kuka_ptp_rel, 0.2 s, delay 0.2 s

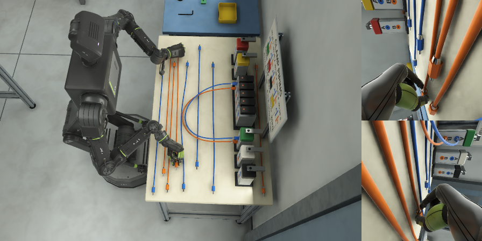R joints -2 24 -34 119 -43 -90 14, 385 -293 12, 6 -79 -61, 100 4 5, 3, tips 14 33 124, 16 58 126, 7 44 66, -10 41 59, -21 40 54. L joints 0 53 -39 121 -23 -91 34, 366 405 12, 1 79 -61, -100 -1 -3, 4, tips 14 -32 125, 16 -58 126, 6 -44 74, -10 -40 66, -21 -39 59. Torso joints 452. Base. Camera 449 -786 1607, -3 42 -91, 100 4 -1

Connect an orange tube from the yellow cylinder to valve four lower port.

R: PTP_REL {A1 0.04, A2 0.03, A3 0.13, A4 0.61, A5 0.29, A6 -0.57, A7 -0.76}
R: GRIP(0.4)
R: SET_thumb({thumb_x 0.7, thumb_y 3.0, thumb_z -1.2})
R: SET_index({index_x 0.2, index_y -4.3, index_z -1.3})
R: SET_middle({middle_x 0.1, middle_y 0.5, middle_z -0.9})
R: SET_ring({ring_x 0.1, ring_y 0.9, ring_z -1.7})
L: PTP_REL {A1 0.09, A2 0.17, A3 0.17, A4 0.30, A5 0.26, A6 -0.17, A7 -0.20}
L: GRIP(0.0)
L: SET_thumb({thumb_x 0.7, thumb_y -8.1, thumb_z -3.5})
L: SET_index({index_x 1.7, index_y 6.8, index_z -3.6})
L: SET_middle({middle_x 0.0, middle_y -0.2, middle_z -2.6})
L: SET_ring({ring_x 0.0, ring_y 0.0, ring_z -1.8})
L: SET_little({little_x -0.2, little_y -0.3, little_z -1.2})
